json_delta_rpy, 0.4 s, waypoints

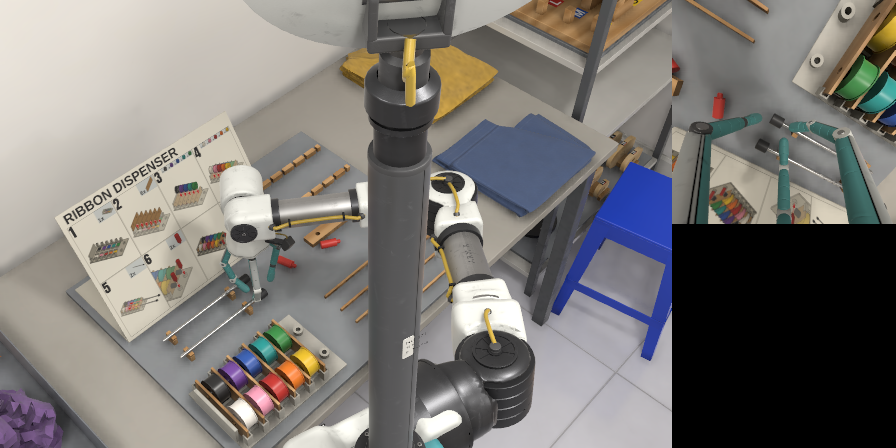R 612 -84 60, 0 0 -100, -28 96 0, 38, tips 0 -45 201, 13 8 200, -14 7 200. Base. Camera -385 282 1449, 58 -32 -75, -49 -87 0

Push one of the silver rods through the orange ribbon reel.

{"arm": {"position": {"x": -1.3, "y": -5.6, "z": -24.8}, "rotation": {"roll": 0.0, "pitch": 0.1, "yaw": -0.1}, "grip": 0.17, "thumb": {"thumb_x": 0.0, "thumb_y": 12.0, "thumb_z": -1.0}, "index": {"index_x": 0.5, "index_y": -0.2, "index_z": -0.1}, "middle": {"middle_x": -0.7, "middle_y": 0.1, "middle_z": 0.4}}, "base": {"forward": 0.0, "left": -0.1, "turn_left": 0.0}}
